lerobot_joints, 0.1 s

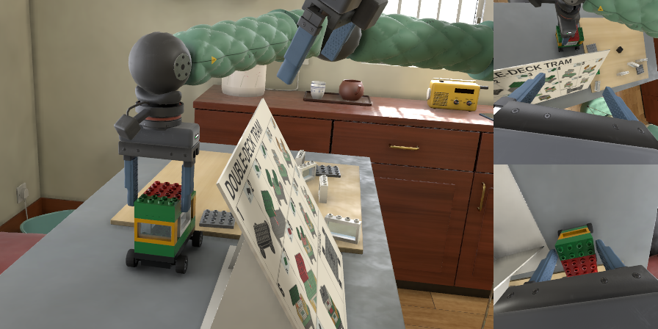R joints 96 -5 -101 44 -78 86 -23, 978 191 115, 0 0 -100, 95 -33 0, 73. L joints 96 60 -72 103 105 -83 6, 789 306 349, 26 -43 -87, -67 -73 16, 110. Torso joints 602. Base. Camera 997 1031 440, -17 -94 -30, -99 16 5
{"right_j1.pos": 96.4, "right_j2.pos": -4.9, "right_j3.pos": -100.9, "right_j4.pos": 43.9, "right_j5.pos": -77.7, "right_j6.pos": 86.1, "right_j7.pos": -23.1, "right_grip.pos": 67, "left_j1.pos": 96.2, "left_j2.pos": 59.5, "left_j3.pos": -71.8, "left_j4.pos": 102.8, "left_j5.pos": 104.9, "left_j6.pos": -82.8, "left_j7.pos": 6.1, "left_grip.pos": 100, "t1.pos": 602.2, "forward.pos": 0.0, "left.pos": 0.0, "turn_left.pos": 0.0}

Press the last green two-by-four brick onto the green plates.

{"right_j1.pos": 98.0, "right_j2.pos": -4.9, "right_j3.pos": -100.2, "right_j4.pos": 43.7, "right_j5.pos": -77.0, "right_j6.pos": 87.8, "right_j7.pos": -23.2, "right_grip.pos": 70, "left_j1.pos": 96.2, "left_j2.pos": 59.5, "left_j3.pos": -71.8, "left_j4.pos": 102.9, "left_j5.pos": 104.9, "left_j6.pos": -82.8, "left_j7.pos": 6.1, "left_grip.pos": 100, "t1.pos": 602.3, "forward.pos": 0.0, "left.pos": 0.0, "turn_left.pos": 0.0}
